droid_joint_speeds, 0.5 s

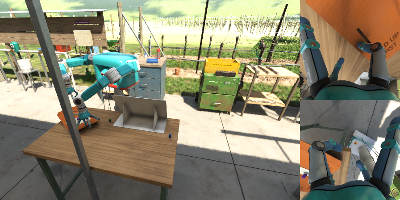R joints 65 62 -74 116 79 -81 -94, 392 -248 88, -2 -2 -100, -95 30 1, 48, tips 0 -31 111, 96 0 108, 0 30 111, -92 0 112. L joints 92 34 -113 69 -75 62 -52, 551 210 55, 2 14 -99, -19 -97 -14, 50, tips 0 32 123, 96 0 109, 0 -31 123, -96 0 109. Torso joints 468. Base. Camera 1036 1110 762, -73 -49 -48, -56 83 -1

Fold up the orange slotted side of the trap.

[-0.06, 0.17, 0.01, -0.06, 0.02, 0.12, -0.39, 0.61, 0.000, 0.000, 0.000, 0.000, 0.000, 0.000, 0.000, 0.000, 0.000, 0.002, 0.000, 0.002, 0.00, 0.00, 0.00, 0.00, 0.00, 0.00, 0.00, 0.61, 0.000, 0.000, 0.000, 0.000, 0.000, 0.000, 0.000, 0.000, 0.000, 0.000, 0.000, 0.000, 0.000, 0.000, 0.000, 0.000]
